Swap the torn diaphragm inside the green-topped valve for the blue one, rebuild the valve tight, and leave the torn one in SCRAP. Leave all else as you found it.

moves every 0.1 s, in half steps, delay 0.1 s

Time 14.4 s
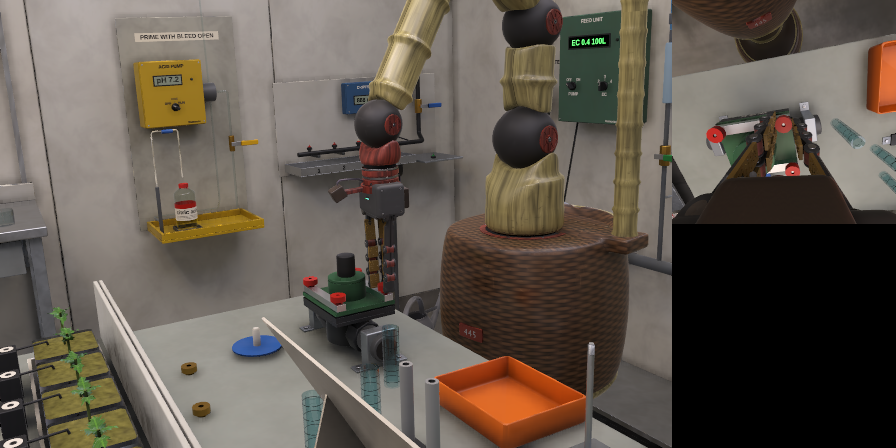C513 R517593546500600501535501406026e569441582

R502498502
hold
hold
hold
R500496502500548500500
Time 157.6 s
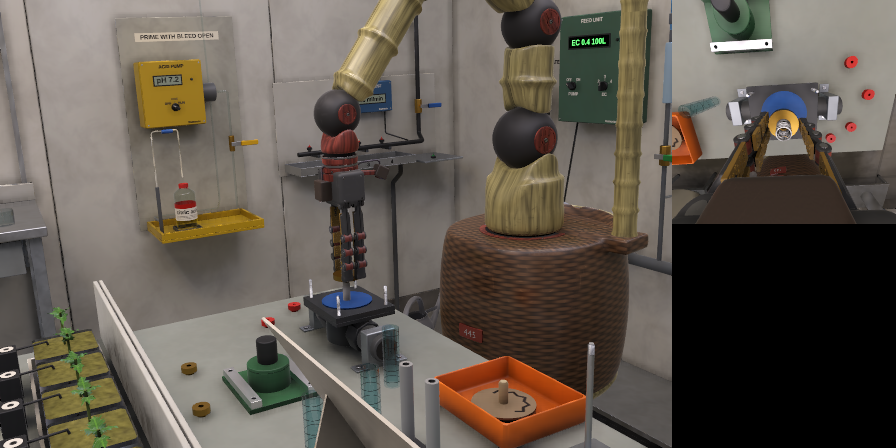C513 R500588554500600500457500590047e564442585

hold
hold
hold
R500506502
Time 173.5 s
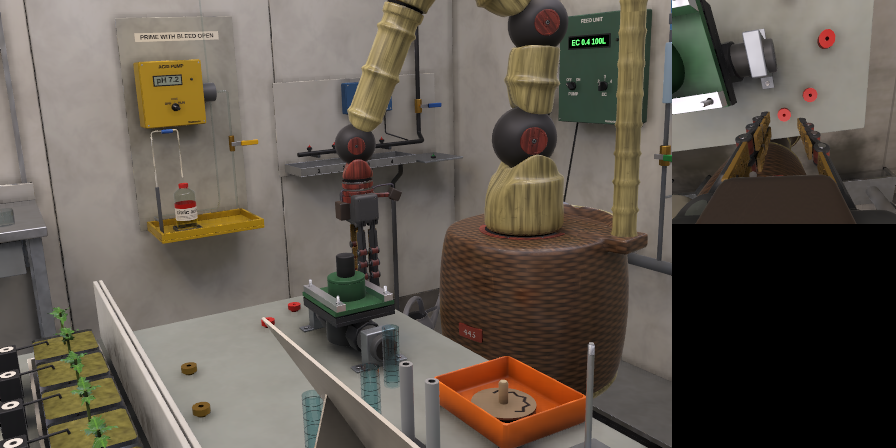C513 R509609596501600500465500593044e560446599

R502524500
hold
hold
R502498500
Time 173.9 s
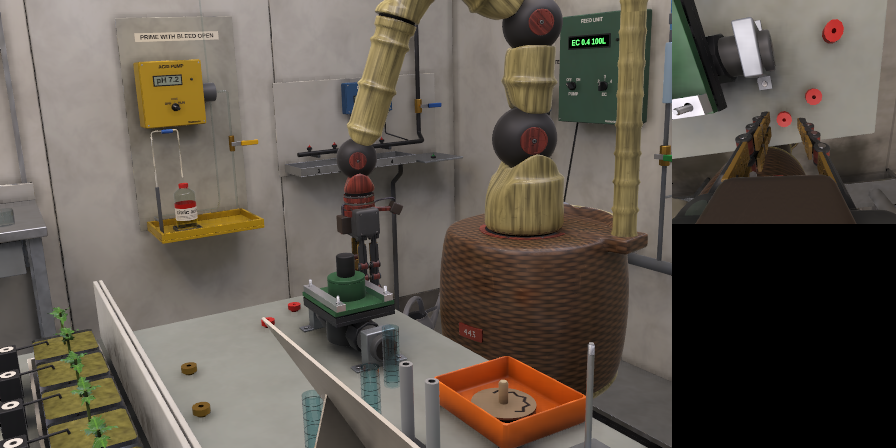C513 R509614596500600500465500594044e553450599

hold
hold
hold
hold
hold
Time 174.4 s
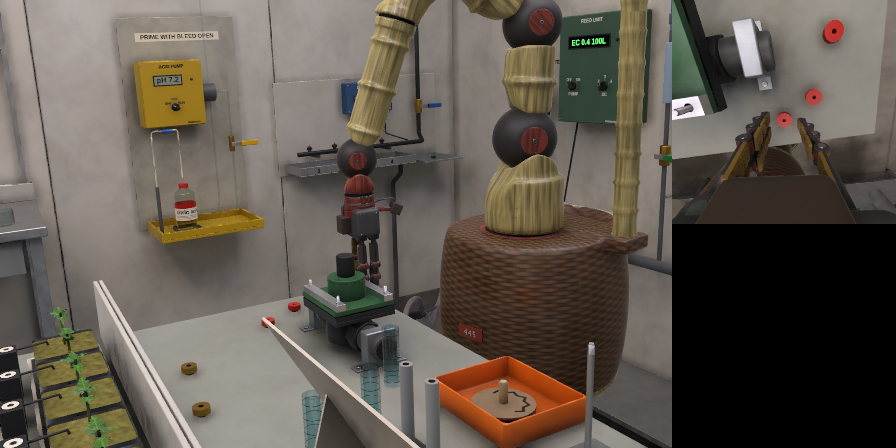C513 R509614596500600500465500594044e553451599

R504512501
R504526501
R504530501
R500522500
R500510500
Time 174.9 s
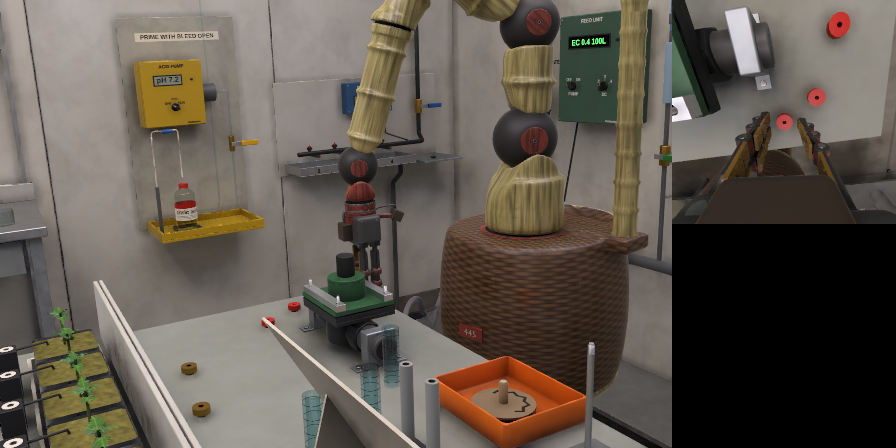C513 R509619596501600500465501594044e549453598

hold
hold
R504498501500500500477
hold
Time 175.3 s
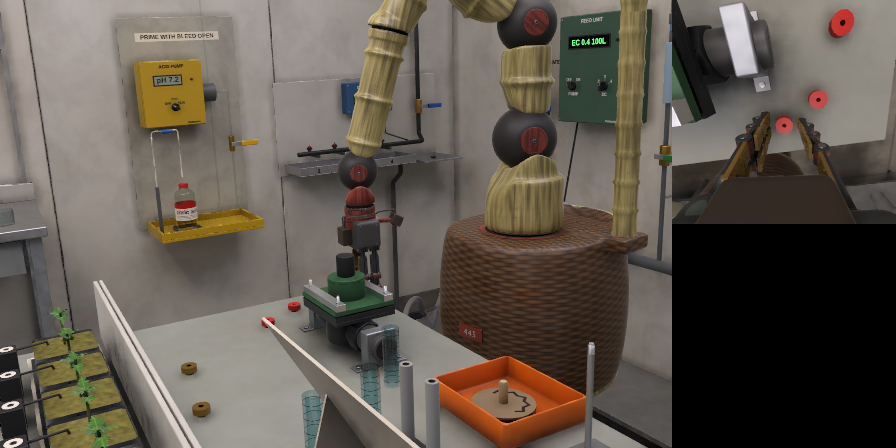C513 R509620596500600500465500594044e548454598

hold
hold
hold
hold
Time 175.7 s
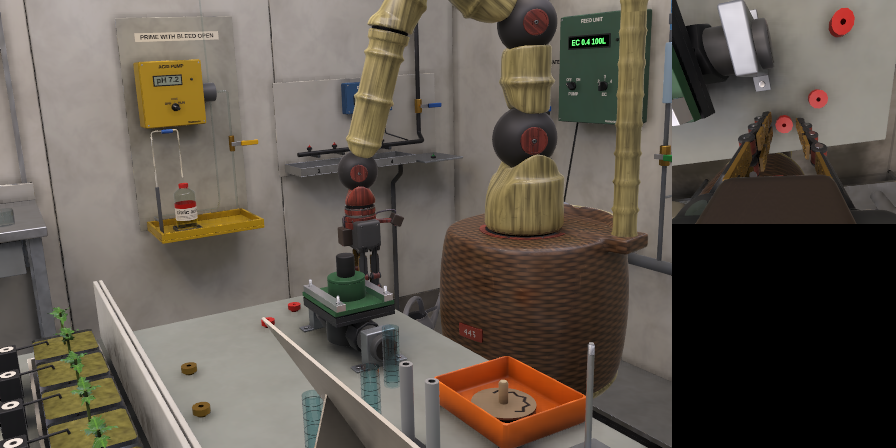C513 R509620596500600500465500594035e548454598

hold
hold
hold
R502496500500500502494
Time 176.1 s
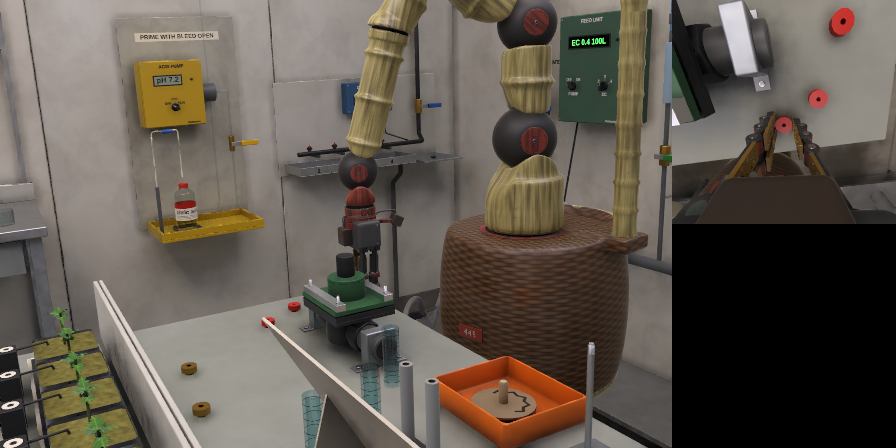C513 R509620596500600500465500594025e548454598

hold
hold
hold
hold
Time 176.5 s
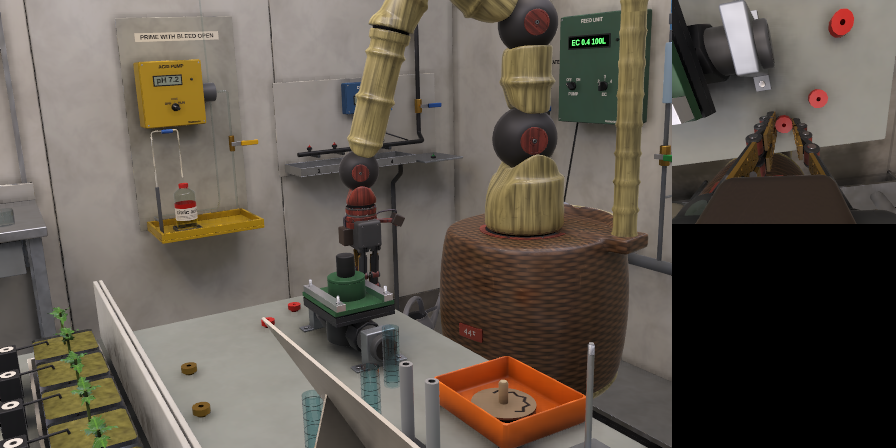C513 R509620596500600500465500594025e548454598

hold
R502486502
R502470502500496500500
R500440500500470500500
R500412500500440500500
R502386500500414500500
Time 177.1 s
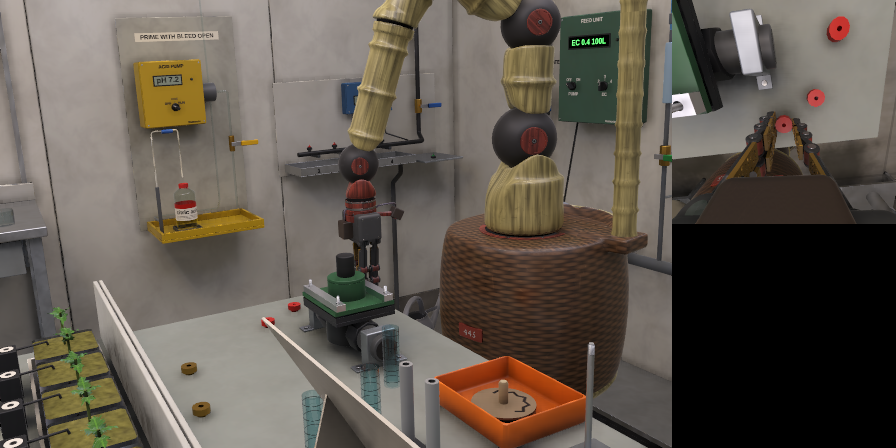C513 R509615596500600500458500591025e553451599

R502372498500398498500
R504376487500392498500
R506394468500390498500
R511432434500392498500
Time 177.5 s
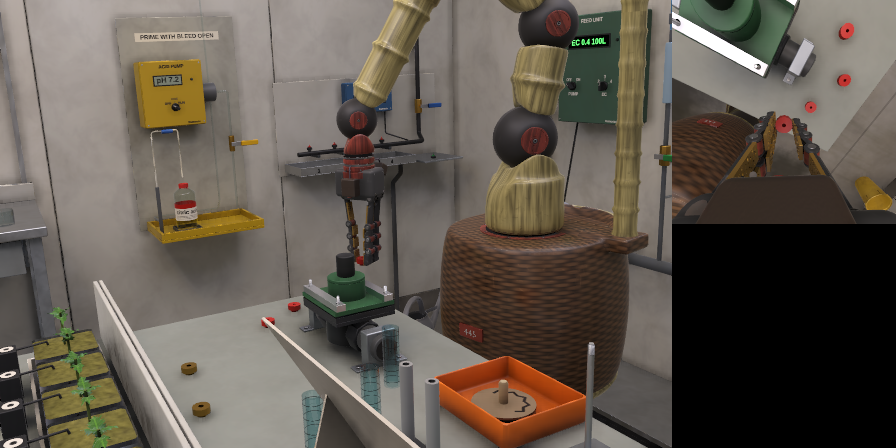C513 R509591595499600500412499547025e573440599

R517464401500392498500
R522488377500390498500
R522494367498388498500
R524498367496390499500
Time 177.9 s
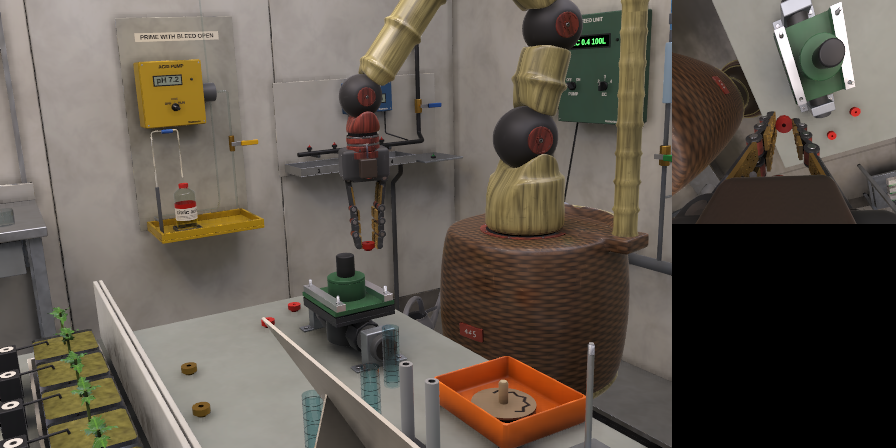C513 R511582581500600501401500483025e581437596

R523500373496394499500
R521508392496404499500
R516516415496416499500
R510528451495436497500
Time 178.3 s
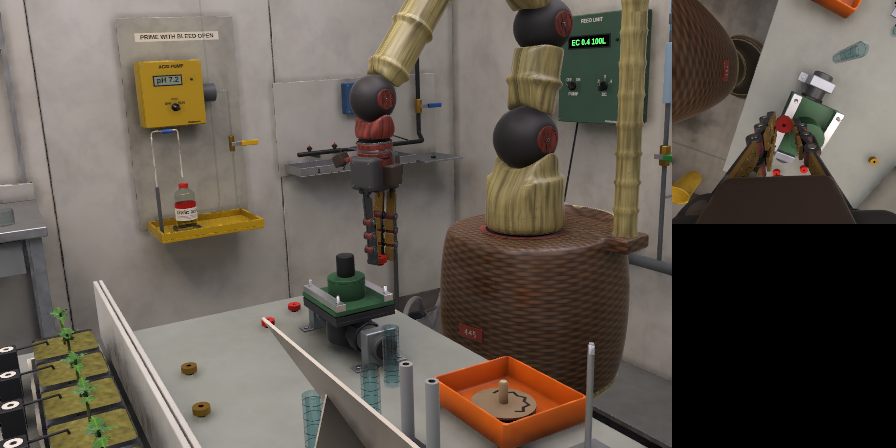C513 R516583552499600502445501416025e578438590

R504530481496454499500
R502522498498476498500
R500508502498490500500
hold
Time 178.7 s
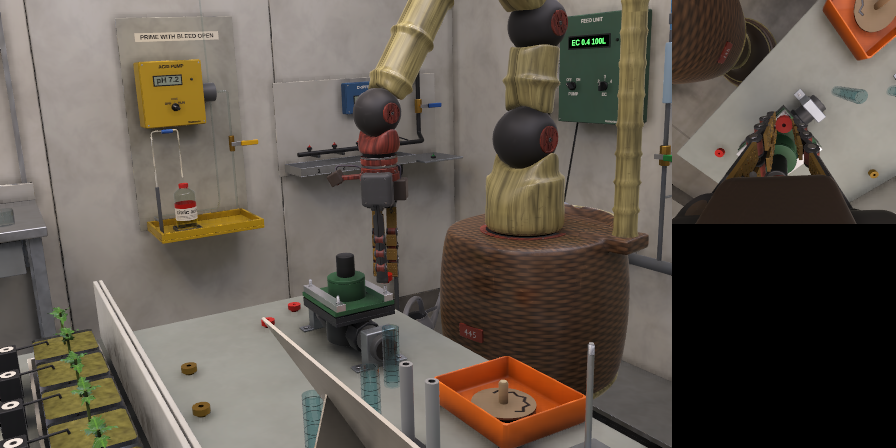C513 R517588546500600500477500403025e573440585

hold
R500496502
hold
hold
hold
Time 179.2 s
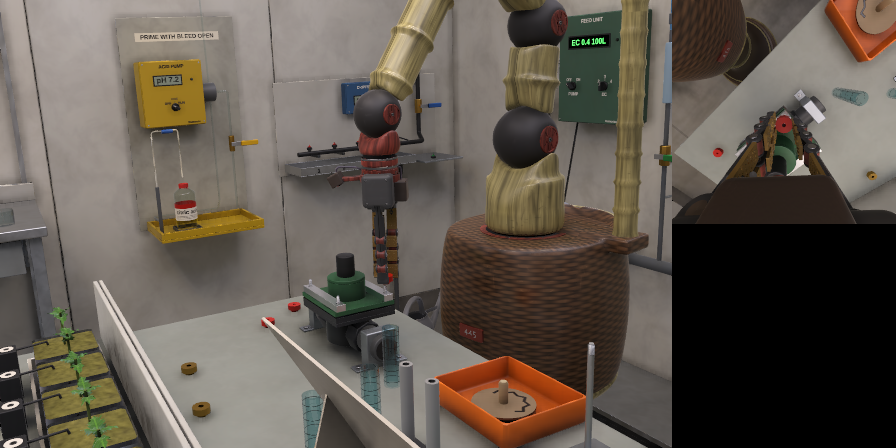C513 R517589545500600500478500403025e573440585

R501498504500498500500
R501500504500484500500
R501502506500468500500
R501506504500460500500
R501508504500458500500
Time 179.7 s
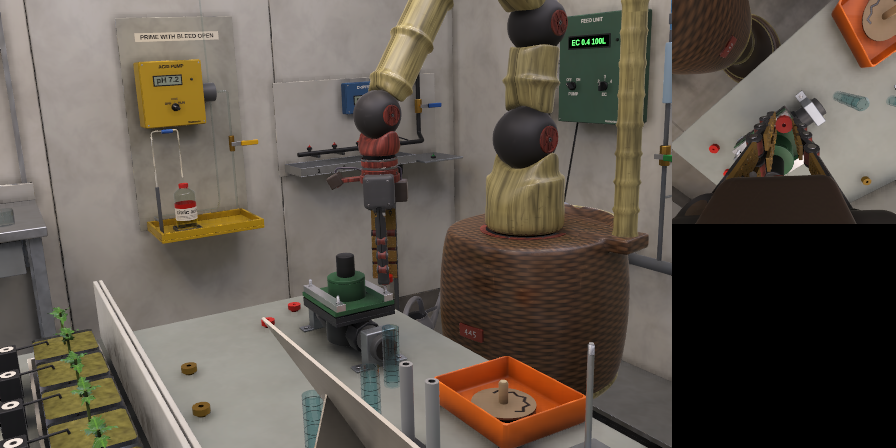C513 R517589546500600500488500401025e573440585

R500510502500458500500
R500510502498458500500
R500510502498458500500
R501508504498460500500
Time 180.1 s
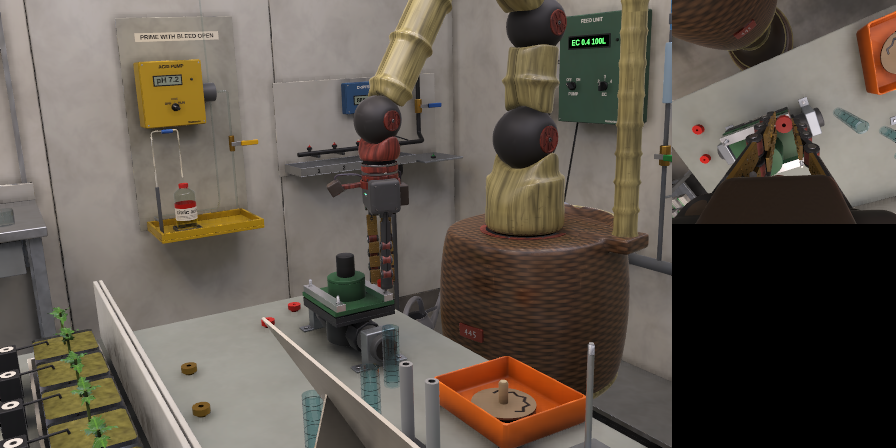C513 R517591546500600500517500402025e571441584

R501504504500474500500
hold
hold
R503500504500548500500
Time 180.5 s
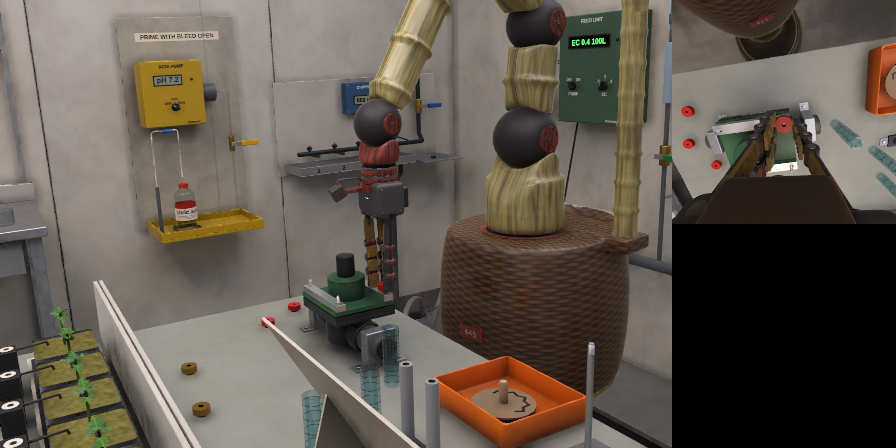C513 R517593546500600500535500406025e571442583

R503500504500598500500
R503500504500626500500
R503500504502630500500
R502500502502632500500
